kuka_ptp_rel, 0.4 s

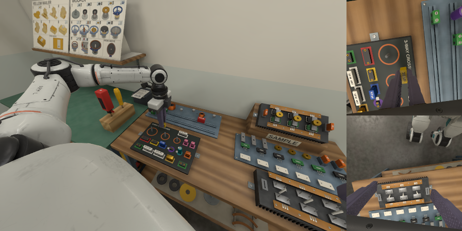R joints 125 47 -99 109 -62 98 -118, 392 -202 235, 0 0 -100, 0 100 0, 128. L joints 103 72 -107 106 92 -84 -40, 426 385 53, 1 1 -100, 96 28 1, 14. Torso joints 352. Base. Head 41 40. Camera 134 56 472, 58 50 -64, 66 -75 0

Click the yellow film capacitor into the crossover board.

R: PTP_REL {A1 -0.03, A2 -0.03, A3 -0.02, A4 -0.06, A5 -0.01, A6 0.00, A7 -0.03}
L: PTP_REL {A1 -0.47, A2 9.41, A3 1.35, A4 17.61, A5 -2.75, A6 -1.85, A7 8.67}
L: GRIP(0.0)
